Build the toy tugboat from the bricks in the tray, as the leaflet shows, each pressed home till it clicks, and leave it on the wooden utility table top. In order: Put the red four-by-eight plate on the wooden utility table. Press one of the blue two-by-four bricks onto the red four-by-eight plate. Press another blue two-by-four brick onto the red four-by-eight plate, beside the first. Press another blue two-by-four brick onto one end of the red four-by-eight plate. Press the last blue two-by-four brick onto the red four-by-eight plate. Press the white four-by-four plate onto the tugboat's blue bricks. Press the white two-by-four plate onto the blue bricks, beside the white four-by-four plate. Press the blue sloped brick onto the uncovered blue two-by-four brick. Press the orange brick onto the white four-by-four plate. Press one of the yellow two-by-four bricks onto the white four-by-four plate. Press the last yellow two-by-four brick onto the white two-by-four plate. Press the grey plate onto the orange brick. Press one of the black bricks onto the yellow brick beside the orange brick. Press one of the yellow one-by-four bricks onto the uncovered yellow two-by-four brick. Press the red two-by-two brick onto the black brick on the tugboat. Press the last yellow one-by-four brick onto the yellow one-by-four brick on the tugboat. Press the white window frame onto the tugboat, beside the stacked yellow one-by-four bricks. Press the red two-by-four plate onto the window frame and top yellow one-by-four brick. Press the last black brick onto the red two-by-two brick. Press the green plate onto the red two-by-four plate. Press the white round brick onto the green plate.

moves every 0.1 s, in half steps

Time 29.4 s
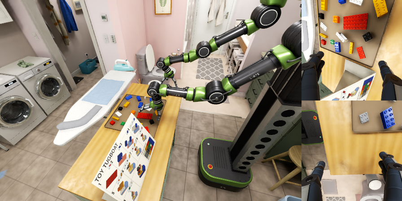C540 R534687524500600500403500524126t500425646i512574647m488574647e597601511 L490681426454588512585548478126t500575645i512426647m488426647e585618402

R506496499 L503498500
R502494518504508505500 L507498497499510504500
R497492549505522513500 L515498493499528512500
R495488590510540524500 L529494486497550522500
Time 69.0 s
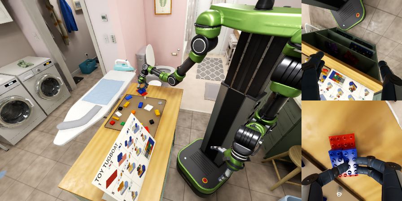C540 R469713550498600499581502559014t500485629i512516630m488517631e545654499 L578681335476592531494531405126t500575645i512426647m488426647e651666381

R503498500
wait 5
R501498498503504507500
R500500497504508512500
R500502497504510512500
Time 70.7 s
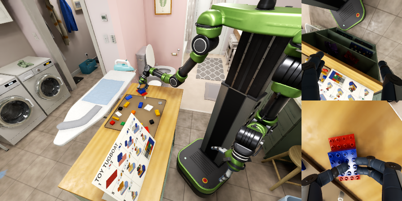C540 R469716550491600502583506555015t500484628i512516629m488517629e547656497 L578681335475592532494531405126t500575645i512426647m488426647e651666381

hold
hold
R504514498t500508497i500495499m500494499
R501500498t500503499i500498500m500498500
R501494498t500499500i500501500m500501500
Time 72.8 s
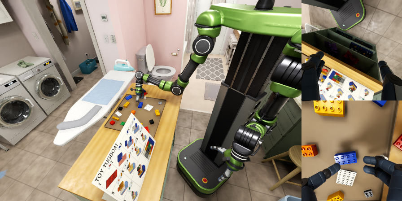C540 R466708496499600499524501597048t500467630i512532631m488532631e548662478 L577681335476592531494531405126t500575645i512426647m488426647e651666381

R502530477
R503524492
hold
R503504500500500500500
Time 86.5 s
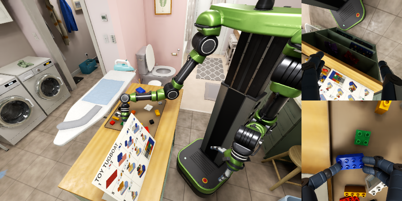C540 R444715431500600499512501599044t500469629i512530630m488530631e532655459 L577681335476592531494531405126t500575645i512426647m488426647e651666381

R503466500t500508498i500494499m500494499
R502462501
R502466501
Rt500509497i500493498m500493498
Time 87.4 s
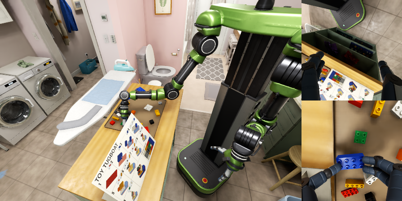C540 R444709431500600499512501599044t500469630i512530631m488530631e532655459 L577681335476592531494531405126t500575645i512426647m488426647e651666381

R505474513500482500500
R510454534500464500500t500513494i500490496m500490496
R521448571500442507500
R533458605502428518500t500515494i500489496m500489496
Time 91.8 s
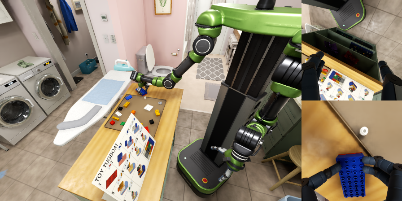C540 R471715537501600501421501439044t500469629i512530630m488530630e533652487 L578681335475592532494531405126t500575645i512426647m488426647e651666381

R507534497
hold
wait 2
R504516498t500508497i500494499m500494499
R503502500t500500501i500499500m500499500
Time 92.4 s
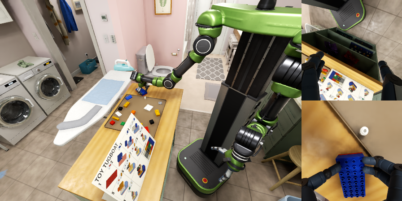C540 R471715537501600501421501439044t500469628i512530629m488530630e533652487 L578681335475592532494531405126t500575645i512426647m488426647e651666381

R503496500t500498501i500501500m500501500
R503492500t500497504i500503503m500503503
R503482500t500497504i500504504m500504504
R504470498500496500500m500503503
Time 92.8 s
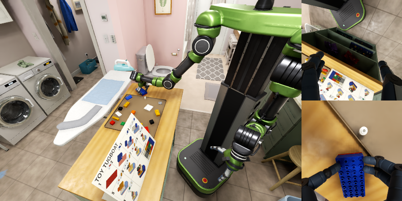C540 R471715537502600500421502439048t500467631i512532632m488532632e533653487 L577681335476592531494531405126t500575645i512426647m488426647e651666381

R508460489499482502500t500498502
R511456474500462500500t500499501i500501501m500501501
R516462447500440500500
R520472423502422501500i500501501m500501501
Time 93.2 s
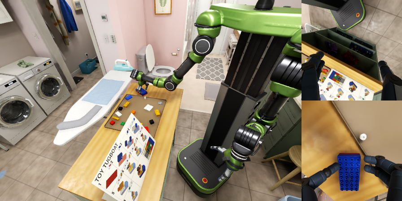C540 R472708534502600500432501427052t500465633i512534633m488534633e537656484 L577681335476592531494531405126t500575645i512426647m488426647e651666381

R526484408502410501500
R529492400502406501500
R530496399500404500500t500499500
R529498398500404500500
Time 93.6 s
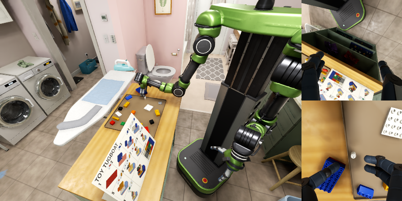C540 R476707519501600502476502403053t500465633i512535634m488535634e552663473 L577681335476592531494531405126t500575645i512426647m488426647e651666381

R529500398499404502500
R528498399499404502500
R528498399499404502500
R528500399499406502500
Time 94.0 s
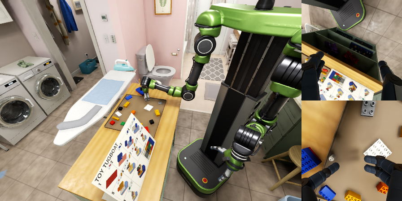C540 R480706502500600502530501405054t500464633i512535634m488535634e568667466 L577681335476592531494531405126t500575645i512426647m488426647e651666381

R526504401499408502500
R525510410499414502500
R521518429499426502500
R515526452499442502500
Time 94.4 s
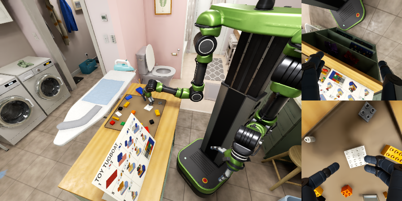C540 R484708487499600501572502430054t500464633i512535634m488535634e581668463 L578681335476592531494531405126t500575645i512426647m488426647e651666381

R509530474497464500500
R504530488
R504524498
R502516501
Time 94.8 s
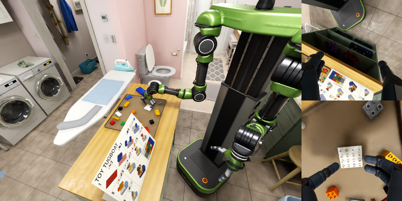C540 R485713484499600500582501442054t500464633i512535634m488535634e585668463 L577681335476592531494531405126t500575645i512426647m488426647e651666381

R502508501500500500500
hold
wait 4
R500498503
hold
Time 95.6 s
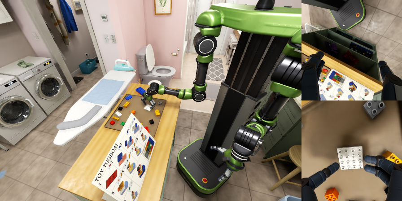C540 R485714484499600500582501442054t500464633i512535634m488535634e585668463 L577681335476592531494531405126t500575645i512426647m488426647e651666381

hold
hold
R502508501t500502498i500499499m500499499
R503516502t500504499i500497499m500497499
R503522502t500502497i500498497m500498497
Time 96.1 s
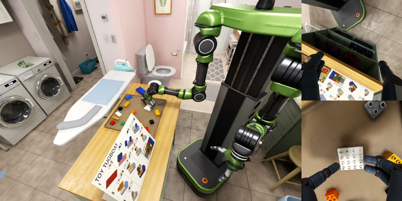C540 R485715484499600500582501442051t500466632i512534633m488534633e585668463 L577681335476592531494531405126t500575645i512426647m488426647e651666381

R503524502t500504499i500497499m500497499
R502520501t500499500i500501500m500501500
R502514501t500499499i500500499m500500499
R502508501t500499499
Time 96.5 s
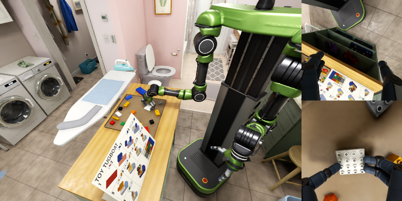C540 R485718484499600500582501442049t500467631i512533632m488533632e585667463 L577681335476592531494531405126t500575645i512426647m488426647e651666381

Rm500500499
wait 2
Rt500504500i500496500
Rt500505500i500495500
Ri500499500
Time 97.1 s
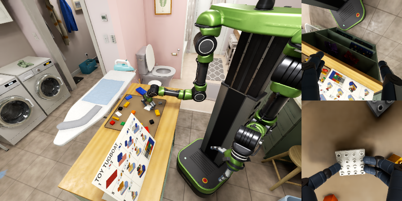C540 R485719484499600500582501442046t500469630i512531631m488532631e585667463 L578681335476592531494531405126t500575645i512426647m488426647e651666381

Rt500503498i500498499m500497499
hold
Rt500504498i500496499m500496499
R503496500t500503499
R502486501
R502472501i500497499
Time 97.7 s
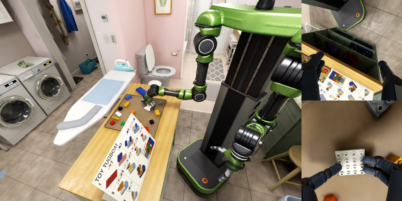C540 R485718484499600500582501442044t500470629i512531631m488531631e585667463 L577681335476592531494531405126t500575645i512426647m488426647e651666381

R500464500t500504499i500497499m500497499
R500462500t500505499i500496499m500496499
R503472500
Rt500506498i500495498m500495499
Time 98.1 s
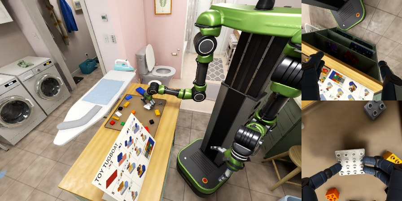C540 R485713484499600500582501442044t500470629i512531631m488531631e585668463 L577681335476592531494531405126t500575645i512426647m488426647e651666381

hold
R502498501t500508497i500494498m500494498
hold
hold
R496478512500502500500t500510496i500493498m500493498
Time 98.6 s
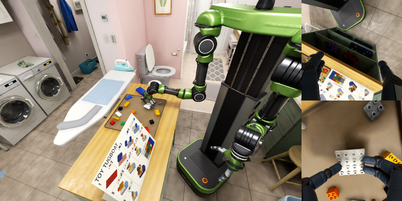C540 R485712484499600500582501442044t500470629i512531631m488531631e585668463 L577681335476592531494531405126t500575645i512426647m488426647e651666381

R492458529500506500500
R479452561500510500500t500511495i500492497m500492497
R468462593500512500500
R459478616500514500500
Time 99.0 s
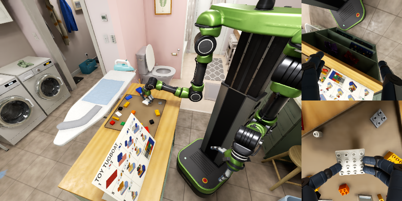C540 R481706494499600500579501438044t500470629i512531631m488531631e579668464 L578681335476592531494531405126t500575645i512426647m488426647e651666381

R457490629500514500500t500513495i500490497m500490497
R455496632500516500500
R455498632502514501500
R455496632502514501500t500514494i500489496m500489496
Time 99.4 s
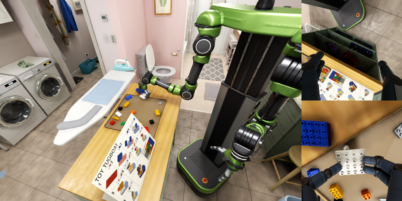C540 R473705515499600500573500432044t500470629i512531631m488531631e566667469 L577681335476592531494531405126t500575645i512426647m488426647e651666381

R456496631502514501500
R456496631502516501500t500515493i500488496m500488496
R456498631502516501500
R458500627501514498500
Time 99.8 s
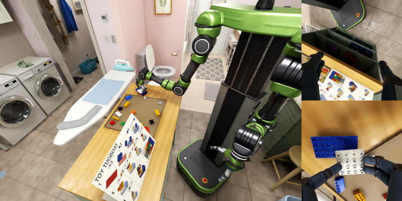C540 R466705537499600500567500426044t500470629i512531631m488531631e553663479 L577681335476592531494531405126t500575645i512426647m488426647e651666381

R461504620500514500500
R469512596502512501500
R478520568
R489526539502504501500
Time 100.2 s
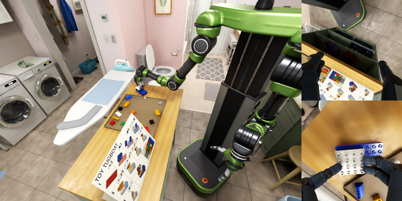C540 R460708552500600500563500422044t500470629i512531631m488531631e543657488 L577681335476592531494531405126t500575645i512426647m488426647e651666381

R497524518
R501520506
R502512501
hold
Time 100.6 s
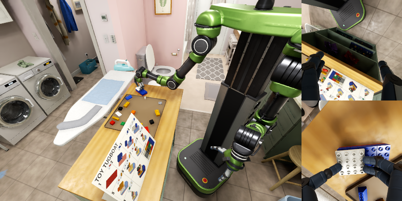C540 R460711553500600500562500422044t500470629i512531631m488531631e542656490 L577681335476592531494531405126t500575645i512426647m488426647e651666381

hold
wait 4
R504496498
hold
hold
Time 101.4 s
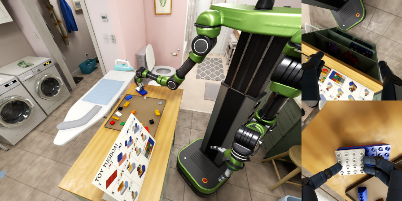C540 R460711553500600500562501422044t500470629i512531631m488531631e542656490 L577681335476592531494531405126t500575645i512426647m488426647e651666381

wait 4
R503500500
R503502500
R503504500
R503504500
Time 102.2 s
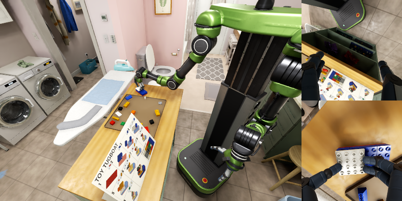C540 R460712553500600500562500422044t500470629i512531631m488531631e542656490 L577681335476592531494531405126t500575645i512426647m488426647e651666381

R503508500
R504514498
R505524496507498507500
R508532496513498512500
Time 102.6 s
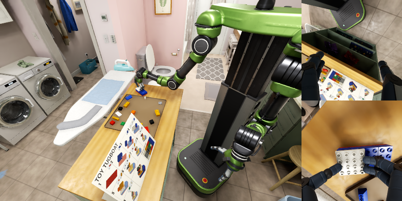C540 R460713553497600502563503422044t500470629i512531631m488531630e542657489 L578681335476592531494531405126t500575645i512426647m488426647e651666381

R509540494518500516500
R509544494520500514500
R508542496515500510500
R505542496
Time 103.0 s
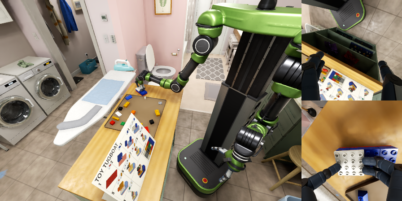C540 R461714553489599512562517423044t500467629i512529627m488528627e548660485 L578681334475592532494531405126t500575645i512426647m488426647e651666381

R503542500492500494500
R502542501480500483500
R500542503470500476500
R500540503468500472500
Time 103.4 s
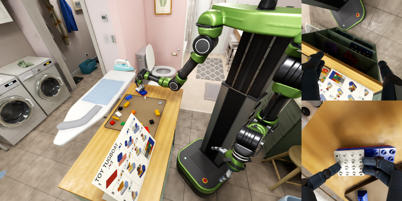C540 R460714553496600504562505422044t500468628i512530628m488530628e544658488 L578681335475592532494531405126t500575645i512426647m488426647e651666381

R502538501475500480500
R506538499483500486500
R508540496
hold
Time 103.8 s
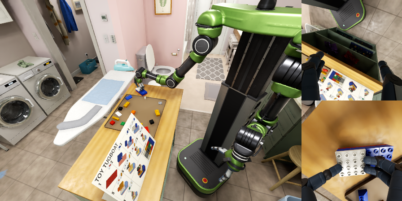C540 R460714554502600497563496422044t500471626i512532630m488532630e539654492 L578681335475592532494531405126t500575645i512426647m488426647e651666381

hold
hold
R506518495498500499500t500507499i500493499m500493499
R505500496500500500500t500501500i500499500m500499500
R504494498503500502500t500499502i500502503m500502503
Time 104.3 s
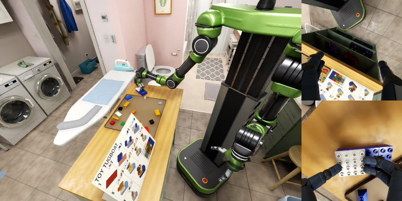C540 R460714553501600497563497422045t500470626i512532630m488532630e540655491 L578681335476592531494531405126t500575645i512426647m488426647e651666381

R504490498503500502500t500498503i500503504m500503504
R504480498
R503472492
R493462475502498501500t500499502
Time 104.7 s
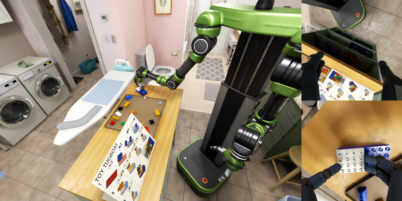C540 R460711553500600499563499422049t500468629i512535634m488535634e541656490 L577681335476592531494531405126t500575645i512426647m488426647e651666381

R479462453t500498503
R462470419502496501500t500497503
R447482391t500497502
R440492371500496500500
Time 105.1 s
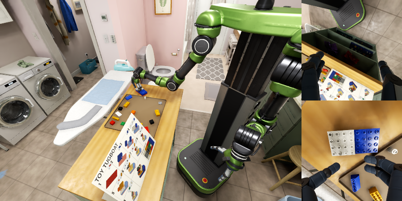C540 R453707540500600500564500423052t500465632i512535634m488535634e541657486 L577681335476592531494531405126t500575645i512426647m488426647e651666381

R435496363500496500500t500498501
R434498362500496500500t500499501
R434498362502496501500
R434498362502496501500
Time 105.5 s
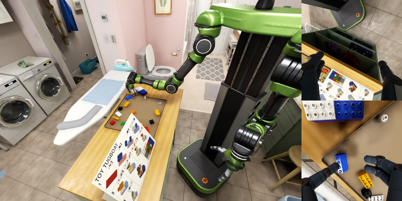C540 R442707518500600500566500425054t500464633i512535634m488535634e537656479 L577681335476592531494531405126t500575645i512426647m488426647e651666381

R434498362
R434498362499496502500
R434498362499496502500
R434498362499496502500
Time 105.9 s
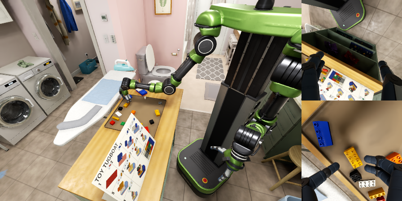C540 R431707496500600500567500426054t500464633i512535634m488535634e530654472 L577681335476592531494531405126t500575645i512426647m488426647e651666381

R435498363502496501500
R438500367502496501500
R442504375502496501500
R453516400
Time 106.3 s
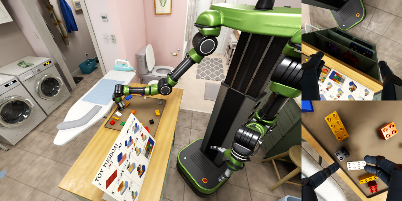C540 R421707475500600501569501427054t500464633i512535634m488535634e521648464 L577681335476592531494531405126t500575645i512426647m488426647e651666381

R468526428499496502500
R483530461
R494528484
R499522494
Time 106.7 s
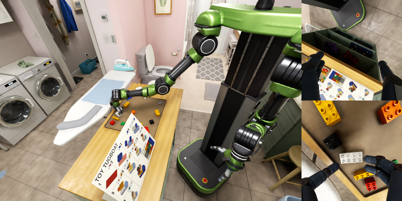C540 R417712468499600501570501428054t500464633i512535634m488535634e516644460 L577681335476592531494531405126t500575645i512426647m488426647e651666381

R501514498
hold
R503500500
hold
hold
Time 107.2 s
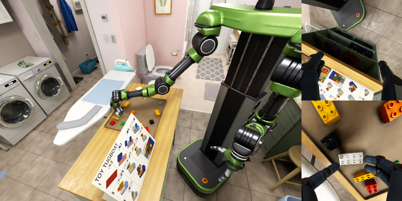C540 R417714468499600501570501428054t500464633i512535634m488535634e515643460 L577681335476592531494531405126t500575645i512426647m488426647e651666381

hold
hold
R503506500t500502500i500498500m500498500
R506514499t500506498i500496499m500495499
R506520499t500502500i500498500m500498500
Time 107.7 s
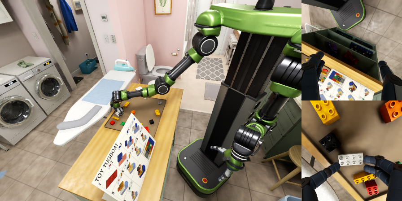C540 R417715468499600501570501428048t500467632i512533634m488532633e515643460 L577681335476592531494531405126t500575645i512426647m488426647e651666381

R506522499t500505498i500496499m500496499
R503518500t500508497i500494498m500494498
R502514501i500494498
Rt500498499i500500498m500499498
